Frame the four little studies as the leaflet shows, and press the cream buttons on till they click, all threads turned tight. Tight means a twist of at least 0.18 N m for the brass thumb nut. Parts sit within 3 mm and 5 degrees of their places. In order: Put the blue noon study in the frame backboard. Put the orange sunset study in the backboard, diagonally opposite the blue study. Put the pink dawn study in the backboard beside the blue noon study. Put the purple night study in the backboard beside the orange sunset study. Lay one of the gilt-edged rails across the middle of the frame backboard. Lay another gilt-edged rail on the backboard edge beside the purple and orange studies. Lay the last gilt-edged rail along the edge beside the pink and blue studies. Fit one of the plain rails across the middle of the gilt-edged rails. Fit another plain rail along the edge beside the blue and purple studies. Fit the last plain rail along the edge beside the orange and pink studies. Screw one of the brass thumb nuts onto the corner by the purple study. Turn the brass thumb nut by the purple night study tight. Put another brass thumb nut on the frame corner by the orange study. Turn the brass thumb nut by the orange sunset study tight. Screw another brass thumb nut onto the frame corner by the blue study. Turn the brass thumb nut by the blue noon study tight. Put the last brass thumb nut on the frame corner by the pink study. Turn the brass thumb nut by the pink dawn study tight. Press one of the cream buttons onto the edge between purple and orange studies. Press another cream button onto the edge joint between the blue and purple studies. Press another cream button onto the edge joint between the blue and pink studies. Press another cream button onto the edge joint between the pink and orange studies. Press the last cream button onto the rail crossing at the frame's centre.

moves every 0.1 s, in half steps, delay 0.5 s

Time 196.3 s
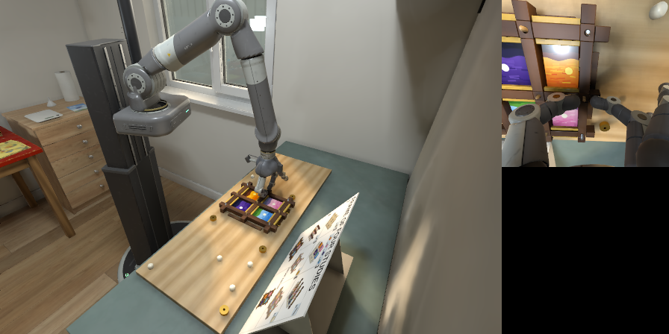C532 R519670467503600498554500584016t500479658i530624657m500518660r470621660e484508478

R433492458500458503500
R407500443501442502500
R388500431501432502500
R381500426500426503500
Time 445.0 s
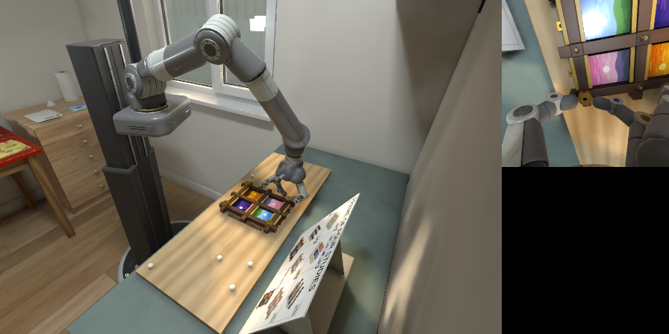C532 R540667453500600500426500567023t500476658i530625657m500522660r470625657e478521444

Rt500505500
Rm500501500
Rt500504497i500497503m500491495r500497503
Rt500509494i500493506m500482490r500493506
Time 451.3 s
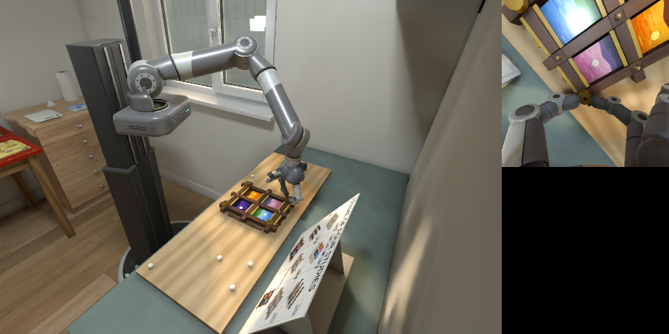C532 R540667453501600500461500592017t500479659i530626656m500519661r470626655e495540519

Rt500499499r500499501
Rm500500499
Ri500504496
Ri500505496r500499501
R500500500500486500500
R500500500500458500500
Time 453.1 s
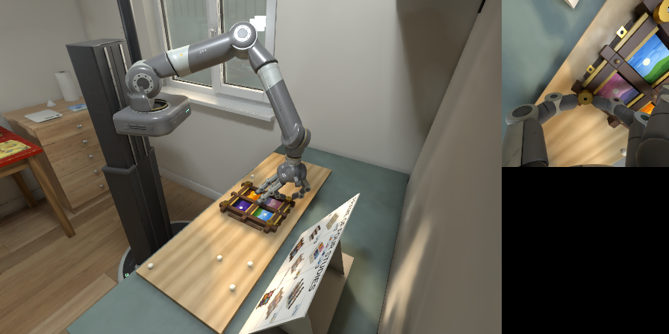C532 R540667453500600500401500484024t500475658i530625657m500522660r470625657e494528505

R499500498500392500500
R500500500501392502500
R498500501501392502500
R500500500500392500500
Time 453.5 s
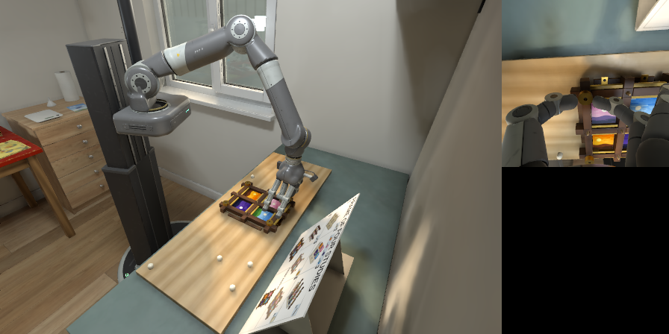C532 R540667453500600500446500416024t500475658i530625657m500522660r470625657e493522495

R499498498500392500500
R499500498500394500500
R500500500501394502500
R498500501501392502500
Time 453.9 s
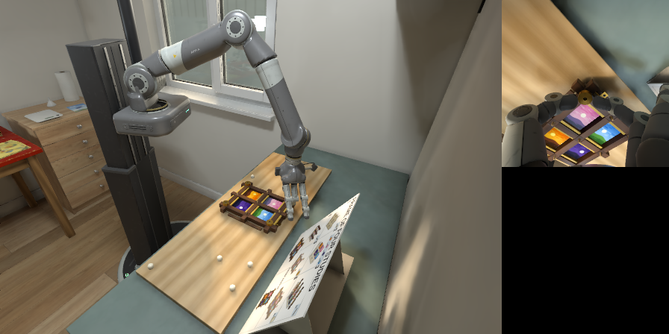C532 R540667453500600500526500403024t500475658i530625657m500522660r470625657e491518485

R500500500500392500500
R500500500500392500500
R500500500500392500500
R499500498500394500500
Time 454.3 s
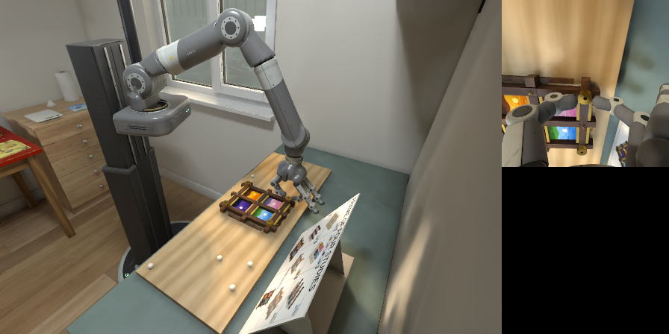C532 R540667453500600499589499455024t500475658i530625657m500522660r470625657e488516475

R499500498501392502500
R500500500501392502500
R500500500500392500500
R498500501500394500500
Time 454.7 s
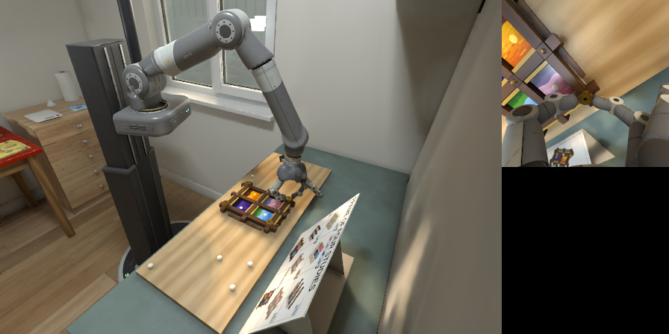C532 R540667453500600499593500536024t500475658i530625657m500522660r470625657e486516465

R498500501500394500500
R500500500500392500500
R500500500501402502500
R500500500501420502500
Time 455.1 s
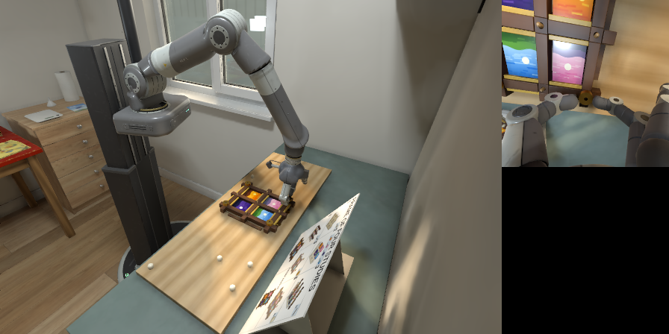C532 R540667453500600500535500594024t500475658i530625657m500522660r470625657e482518456

R500500500500446500500
R502500499500476500500
hold
hold
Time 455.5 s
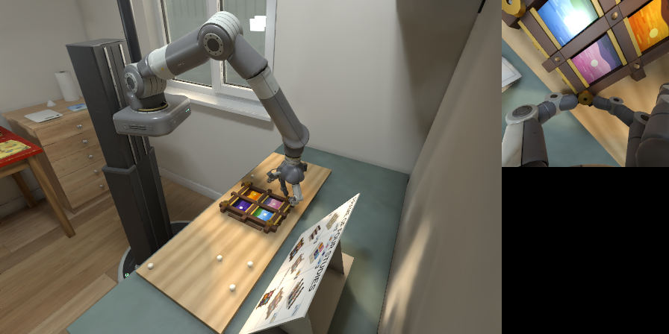C532 R540667453500600500455500589024t500475658i530625657m500522660r470625657e479520448

hold
Rt500505500m500495500
hold
Rm500495500
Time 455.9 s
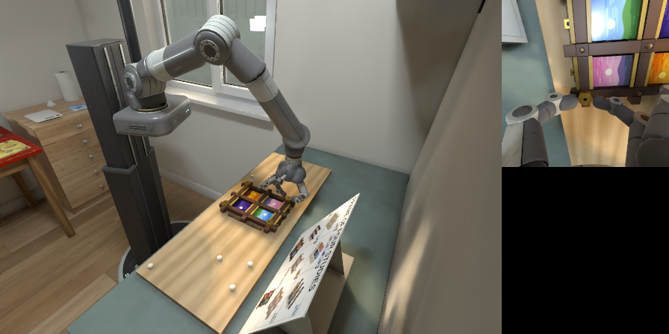C532 R540667453500600500422500562024t500475658i530625657m500522660r470625657e478522444

R500500500t500500501m500501500
Rt500504497i500497502m500491495r500497503
Rt500510494i500494505m500482490r500493506
Rt500514491i500493506m500475485r500493506
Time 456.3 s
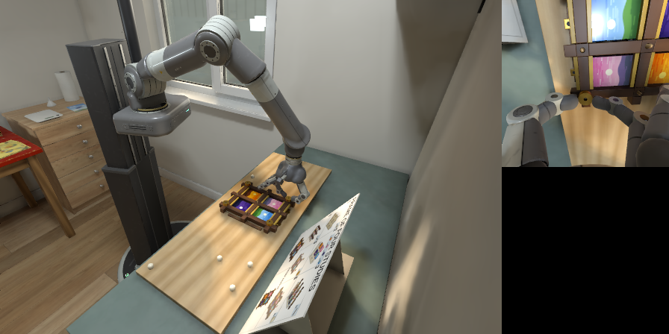C532 R540667453500600500422500563020t500477658i530625657m500520660r470625657e478522444

Ri500492506r500492506
Rt500516491i500492506m500474485r500492506
Ri500492506r500492506
Ri500492505r500492505
Ri500492505r500492505
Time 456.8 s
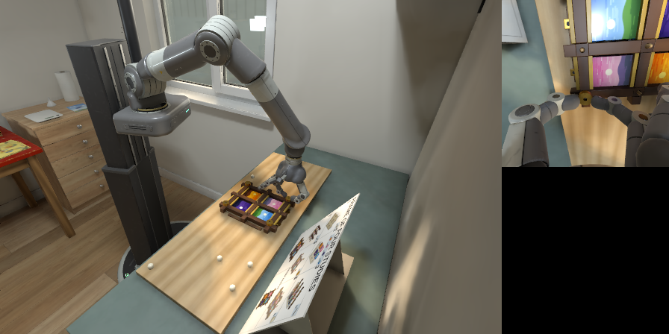C532 R540667453500600500422500563018t500479658i530622659m500519660r470622659e478522444

Ri500492505m500474484r500492505
Ri500514490r500514490
Ri500514490r500514490
Ri500514490r500514490
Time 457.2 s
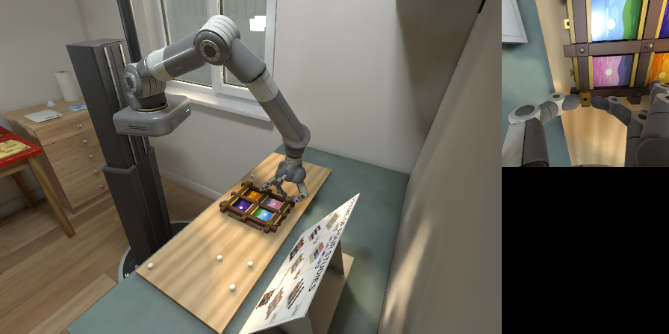C532 R540667453500600500422500563017t500479658i530613666m500519660r470612667e478522444

Ri500511491r500511491
hold
hold
hold
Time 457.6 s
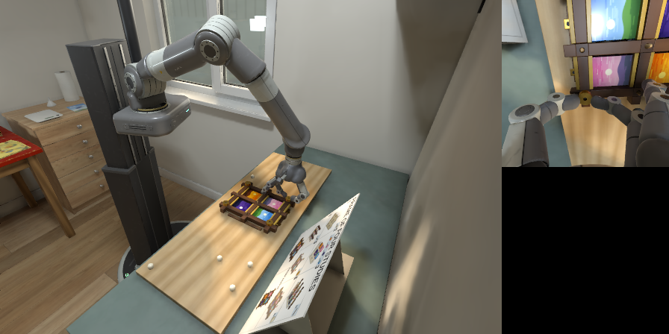C532 R540667453500600500422500563017t500479658i530608670m500519660r470607670e478522444

hold
hold
hold
R500502500502528499500
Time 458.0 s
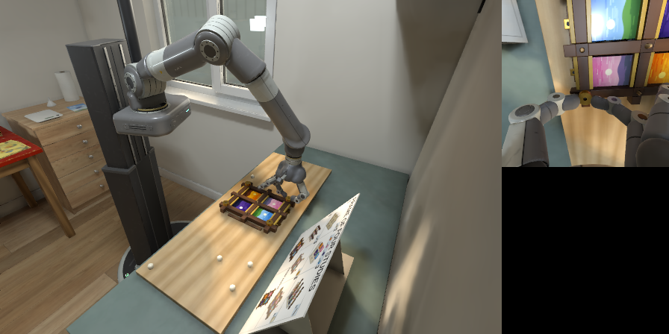C532 R540667453500600500422500563017t500479658i530625657m500519660r470625657e478522444

R500502500502560499500
R500502500500584500500
R500502500500602500500
R500502500500608500500
R500502500500610500500
R500502500500610500500
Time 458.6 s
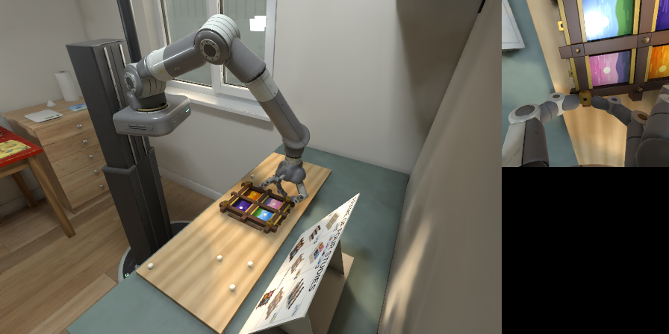C532 R540667453500600501432500574017t500479658i530626656m500519660r470626656e478521444

R500500500500608500500
R500502500500608500500
R499502498500608500500
R499502498500610500500
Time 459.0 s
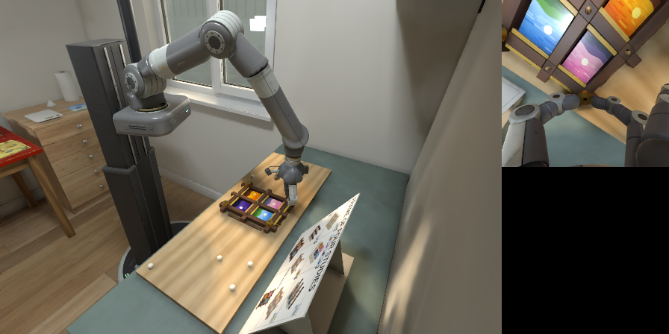C532 R540667453501600500502500600017t500479658i530626656m500519660r470626656e481519451

R499502498500608500500
R499500498500608500500
R499500498500610500500
R499502498500608500500
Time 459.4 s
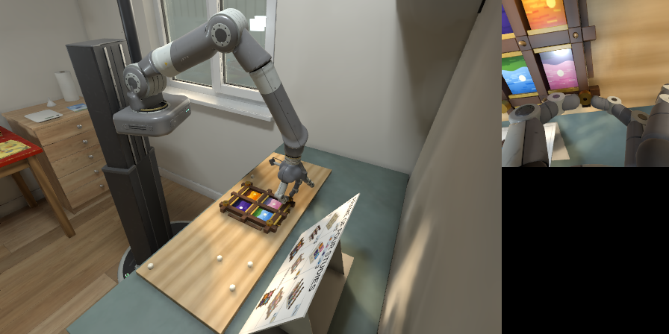C532 R540667453501600500576500565017t500479658i530626656m500519660r470626656e484517460

R497502500500608500500e515506551
R498502501500608500500
R498502501500608500500
R498502501500608500500
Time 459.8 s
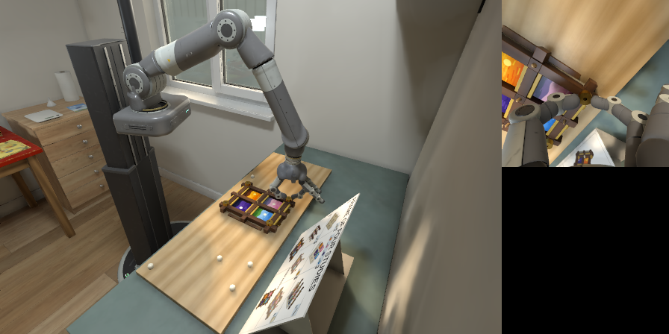C532 R540667453500600500599500487017t500479659i530626656m500519660r470626656e487516469

R498500501500608500500
R498500501498608501500
R498502501498608501500
R498502501500608500500
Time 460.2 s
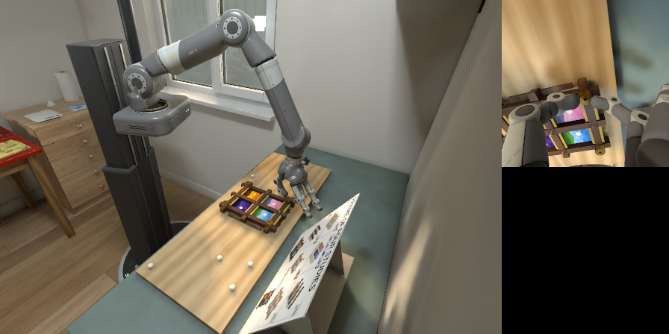C532 R540667453500600500557500418017t500479659i530626656m500519660r470626656e490517479

R498502501500608500500
R498502501500608500500
R500500503498606501500
R500502503498608501500
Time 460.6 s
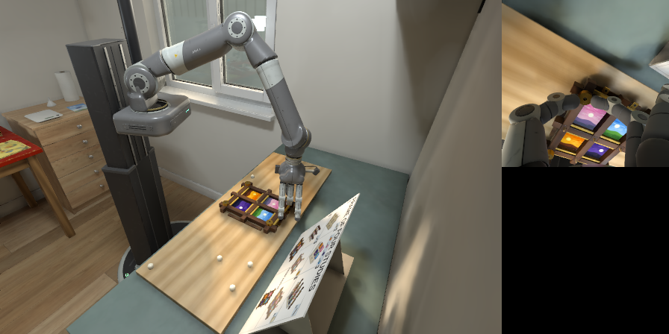C532 R540667452499600500477500403017t500479659i530626656m500519661r470626656e492520489

R501502502500608500500
R500502500500608500500
R500502500500608500500
R501500502500608500500
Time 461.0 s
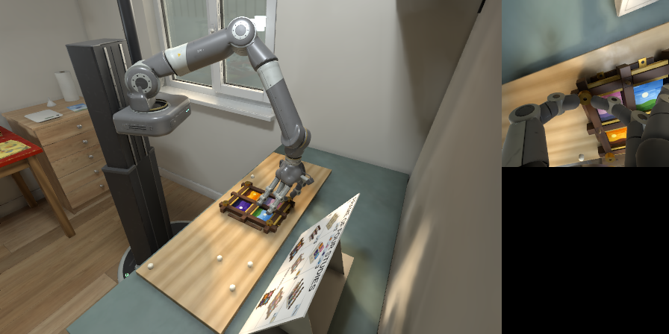C532 R540667452500600501413500452017t500479659i530626656m500519661r470626656e494524499

R501500502500606500500
R502502499500590500500
R502502499500568500500
R502500499500538500500
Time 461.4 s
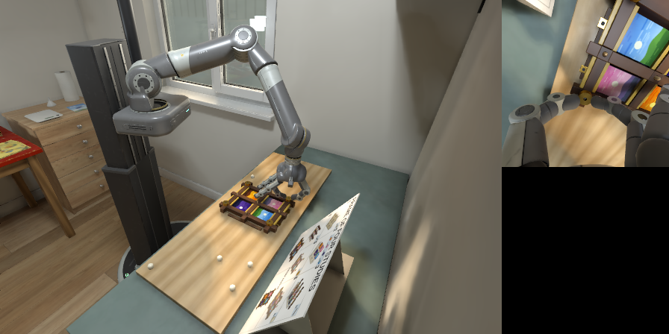C532 R540667453500600501405500532017t500479659i530626656m500519661r470626656e495531509

hold
hold
Rt500512493m500480489
Rt500504498m500493497
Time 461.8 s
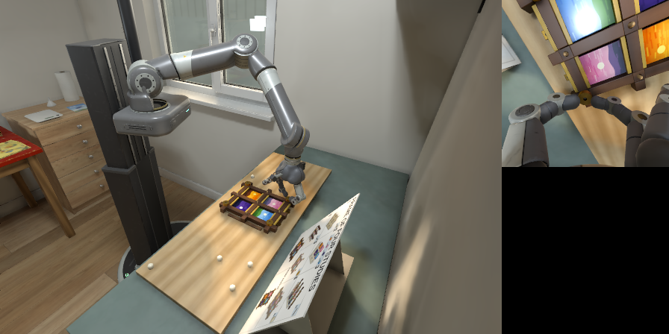C532 R540667453501600500451500587017t500479659i530626656m500519661r470626656e495539518

Rt500499500m500501500
Rt500498500m500502500
Rt500496500m500504500
hold
Ri500499501m500502500r500499500
Rt500499500r500499501
Rt500500499m500500499
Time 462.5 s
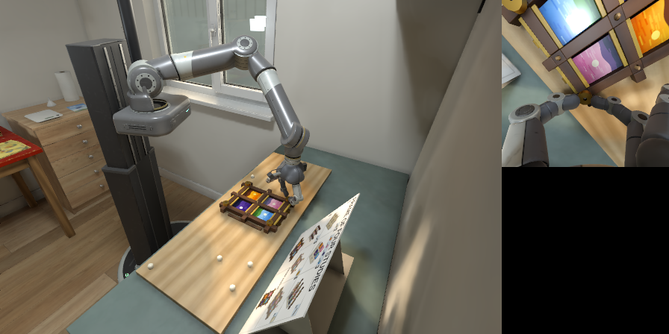C532 R540667453501600500462500592017t500479659i530626656m500519661r470626656e495540519

hold
R498500501500496500500
R498500501500472500500
R500500500500444500500
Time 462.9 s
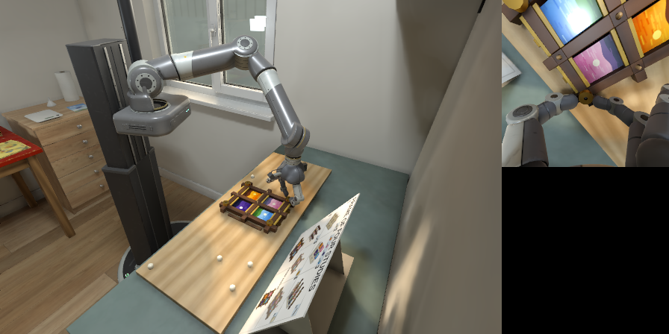C532 R540667453501600500461500592024t500475659i530626656m500523661r470625656e495540519

R502500499500418500500
R500500500500400500500
R500500500500394500500
R500498500500392500500
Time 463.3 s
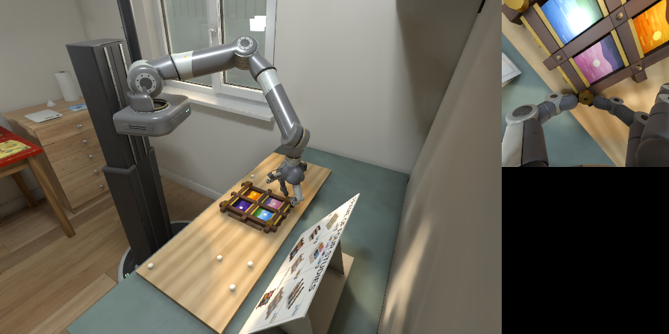C532 R540667453501600500460500592024t500475658i530625656m500522660r470625656e495540519

R500498500500390500500
R500500500500392500500
R500500500500392500500
R500500500500392500500
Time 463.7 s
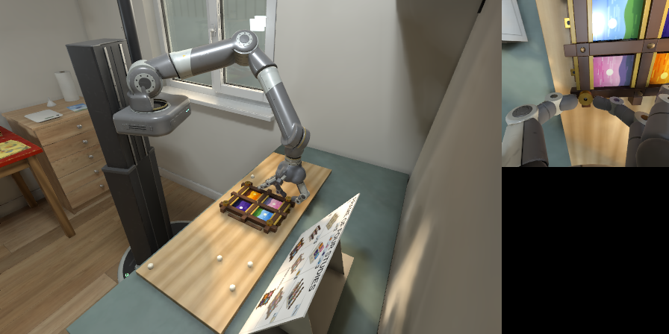C532 R540667453501600500416500554024t500475658i530625656m500523660r470625657e495534513

R500498500500392500500
R500498500500392500500
R500500500500392500500
R499500498500392500500
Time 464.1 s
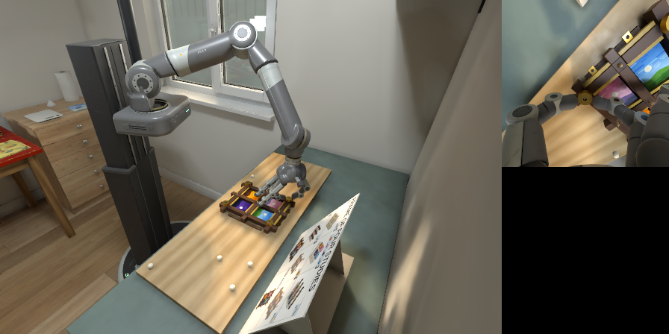C532 R540667453500600501403500474024t500475658i530625656m500523660r470625657e494527504

R500500500500392500500
R498500501500392500500
R498500501500394500500
R499498498500394500500
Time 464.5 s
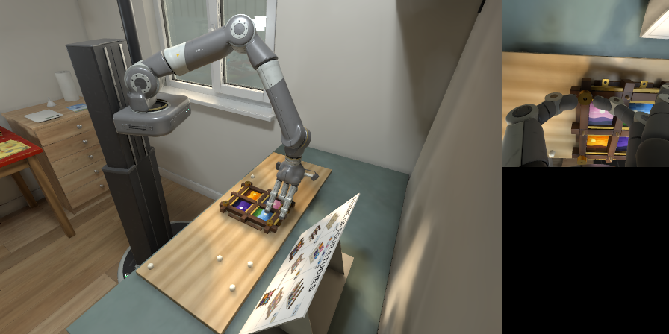C532 R540667453500600500455500411024t500475658i530625656m500523660r470625657e493522494

R499500498501392502500
R500500500501392502500
R500500500500392500500
R500500500500392500500
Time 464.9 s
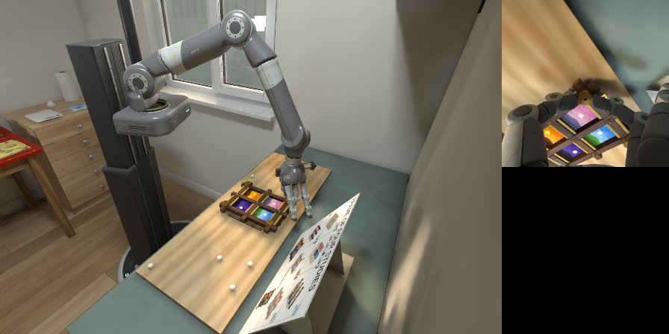C532 R540667453500600500536500407024t500475658i530625656m500523660r470625657e491518484

R500500500500392500500
R499500498500394500500
R499500498500394500500
R500500500500392500500
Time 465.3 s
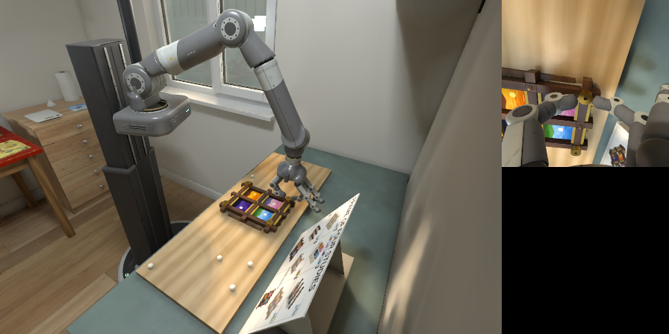C532 R540667453500600500593500464024t500475658i530625656m500523660r470625657e488517473

R500500500500392500500
R500500500500392500500
R497500500500394500500
R499500498500392500500
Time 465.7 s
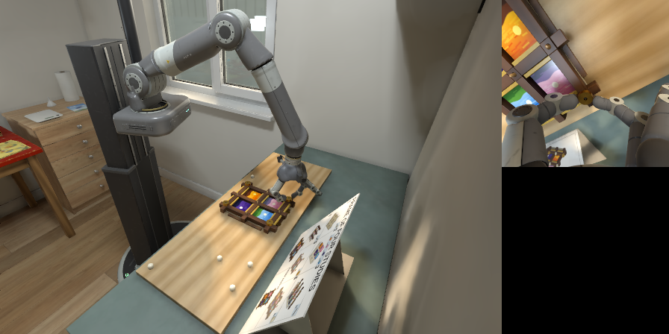C532 R540667453500600499589500545024t500475658i530625656m500523660r470625657e485516464

R500500500500392500500
R500500500500396500500
R500502500500410500500
R500500500500432500500
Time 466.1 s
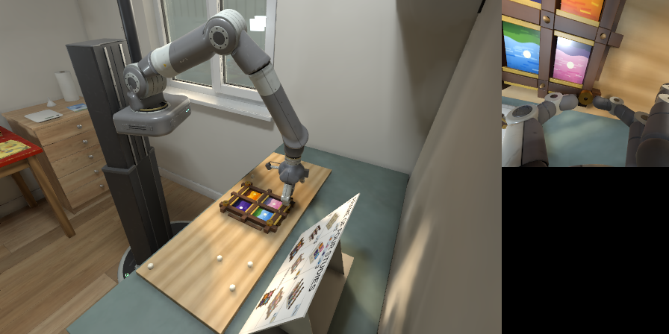C532 R540667453501600500526500597024t500475658i530625656m500523660r470625657e482518455

R500500500500464500500
R500500500500490500500
hold
hold
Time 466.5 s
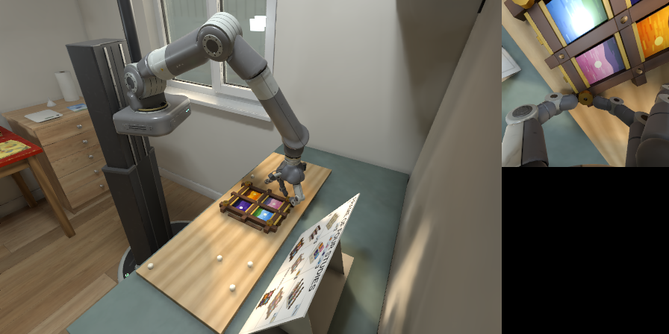C532 R540667453501600500447500585024t500475658i530625656m500523660r470625657e479520447

Rt500504500m500496500
Rt500505500m500495500
hold
Rt500504500m500500501
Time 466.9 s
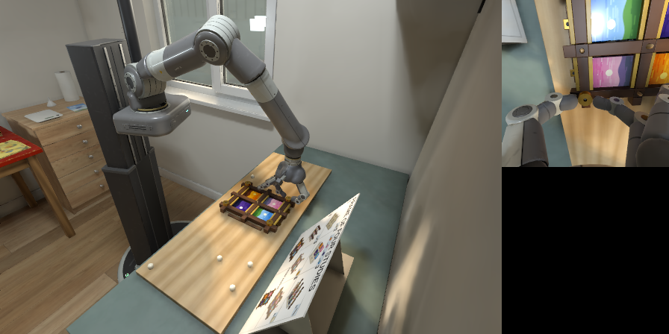C532 R540667453501600500422500563024t500475658i530625656m500523660r470625657e478522444

Rt500501498i500499501m500495497r500499501
Rt500507495i500496504m500485492r500496504
Rt500512492i500492507m500477486r500492507
Rt500514491i500491507m500475485r500491507
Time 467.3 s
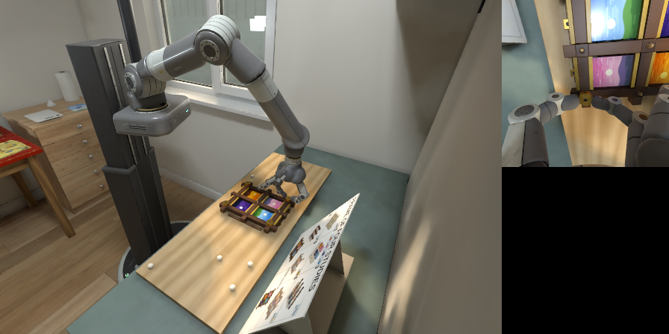C532 R540667453501600500423500563018t500478658i530625656m500520660r470625657e478522444

Rt500515491i500492507m500474485r500492507
Ri500492506r500492506
Ri500492505r500492505
Ri500492505r500492505
Ri500493504r500493504
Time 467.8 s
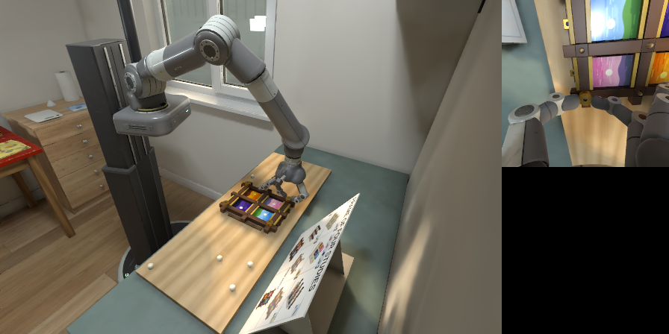C532 R540667453501600500423500563018t500479658i530620661m500520660r470620661e478522444

Ri500492504r500493504
Ri500493504r500493504
Ri500493504r500494503
hold
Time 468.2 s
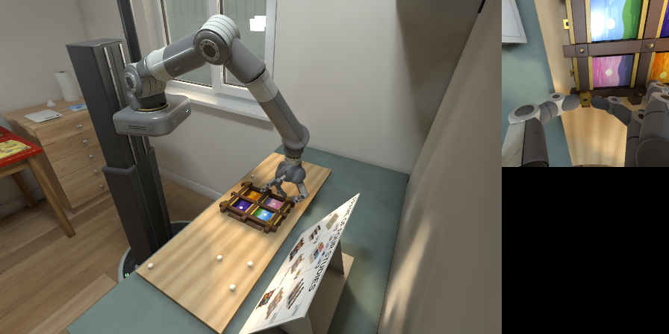C532 R540667453501600500423500563018t500479658i530609669m500519660r470609669e478521444

R500502500500500500500i500507495r500510494
Ri500514491r500515491
Ri500514491r500514491
Ri500514490r500514490
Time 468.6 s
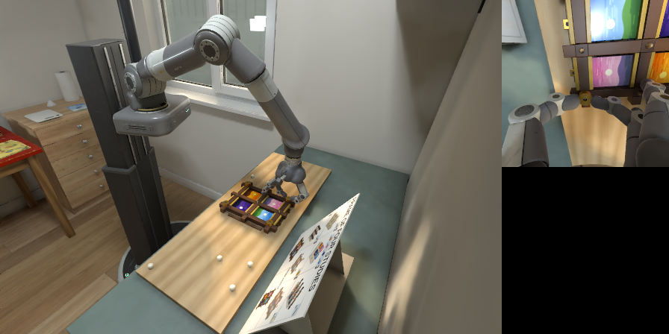C532 R540667453500600500423500563017t500479658i530603672m500519661r470601674e478521444

Ri500513489r500513489
Ri500509492r500511491
hold
hold
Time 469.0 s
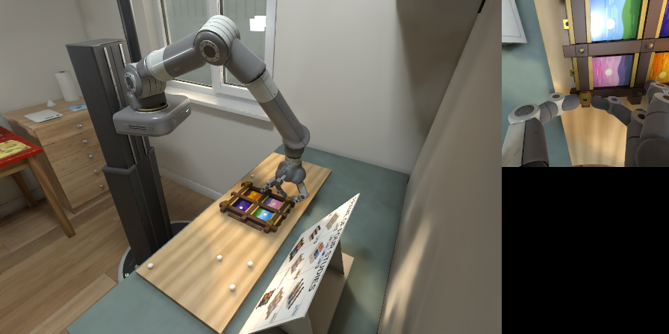C532 R540667453500600501423500563017t500479658i530612667m500519661r470610668e478522444

hold
hold
R500502500500528500500
R500502500500558500500
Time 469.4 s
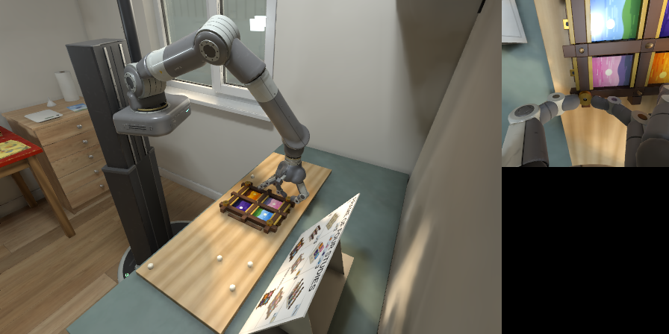C532 R540667453500600500423500563017t500479658i530625656m500519661r470625657e478522444

R500502500500582500500
R500502500500602500500
R500502500500610500500
R500502500500610500500
R502502499500608500500
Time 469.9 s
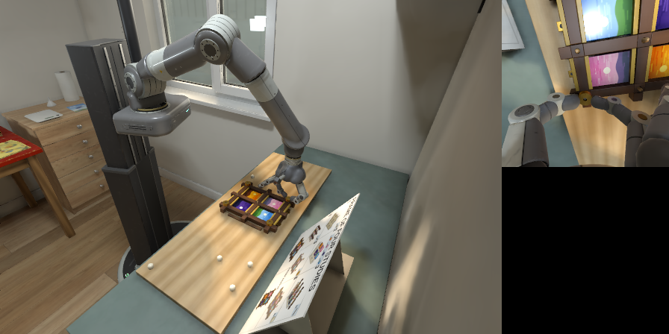C532 R540667453500600500433500574017t500479658i530626655m500519661r470626656e478521444

R502502499500608500500
R502502499500608500500
R500502497500610500500
R500504497500608500500
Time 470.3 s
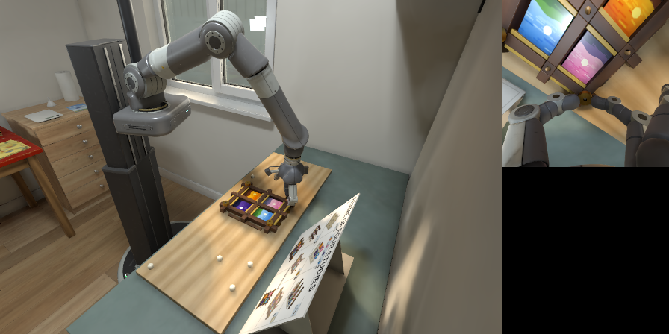C532 R540667453501600500502500600017t500479658i530626655m500519661r470626656e481519451

R500504497500608500500
R499504498500608500500
R499504498500610500500
R499504498500610500500
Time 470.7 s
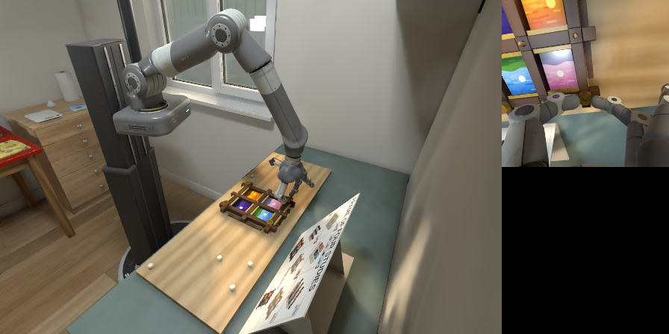C532 R540667453501600500575500566017t500479658i530626655m500519661r470626656e484517460

R499504498500608500500
R497504497500608500500
R497504500500608500500
R497504500500608500500
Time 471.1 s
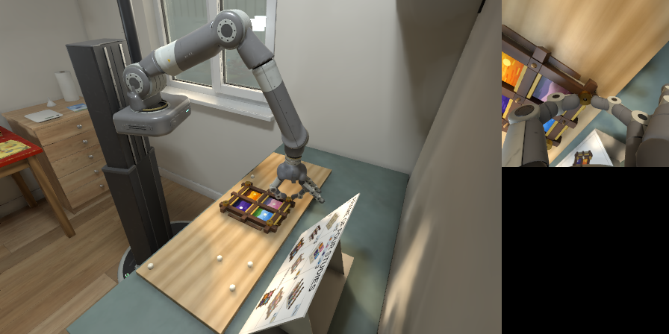C532 R540667453500600500599500488017t500479658i530626655m500519661r470626656e487516469

R497504500501608502500
R497504500501608502500e515522556
R497504500498610501500
R496506501498610501500
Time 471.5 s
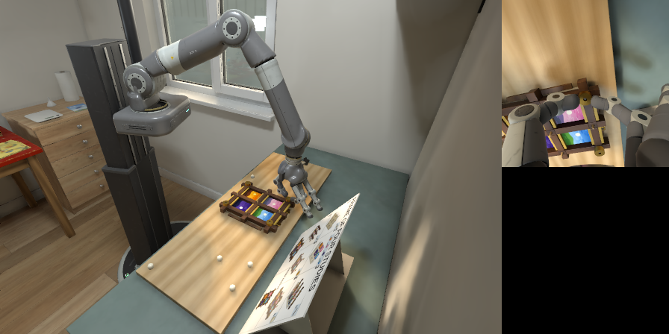C532 R541667453500600500558500419017t500479658i530626655m500519661r470626656e489517478

R498506501500606500500
R498506501500596500500
R498506501500584500500
R498506504501572502500
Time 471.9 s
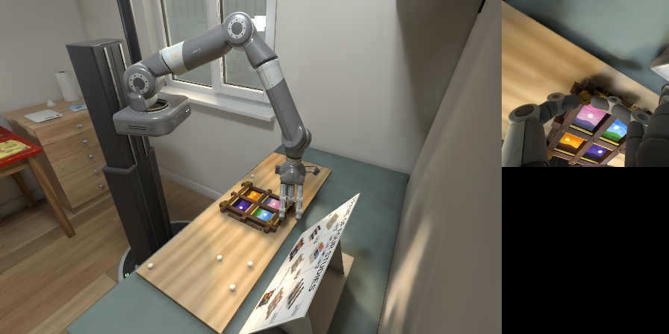C532 R541667452500600501479500402017t500479658i530626655m500519660r470626656e492520488

R498504504501560502500
R500504503500546500500
R500504503500536500500
R500506506500520500500
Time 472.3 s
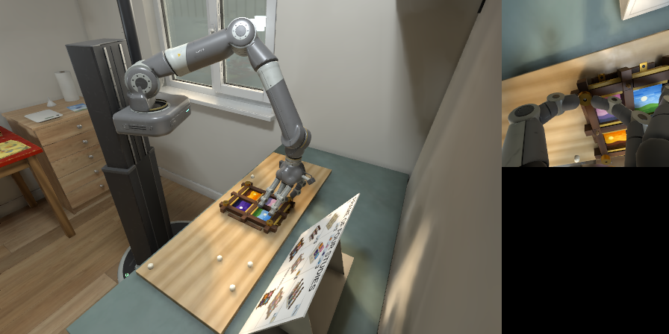C532 R541667452500600500417500444018t500478658i530626655m500519661r470626656e494525499

R500506503
hold
hold
R500506503501518502500
